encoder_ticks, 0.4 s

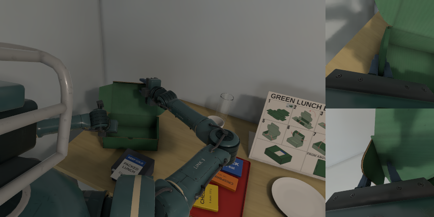R joints 88 46 -95 79 -102 7 -70, 710 -189 196, 83 51 -23, -26 0 -96, 41. L joints 72 4 -83 76 -143 81 -106, 583 -46 26, 59 1 -80, 1 -100 -1, 9. Torso joints 378. Base. Camera -162 -225 719, 80 -6 -59, -1 -100 9
3050,2576,970,2948,891,2131,1248,41,2873,2088,1100,2911,418,2965,841,9,378,0,0,2048

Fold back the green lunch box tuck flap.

3225,2633,929,3056,1080,2399,1272,50,2873,2089,1082,2919,390,2973,866,30,373,0,0,2048
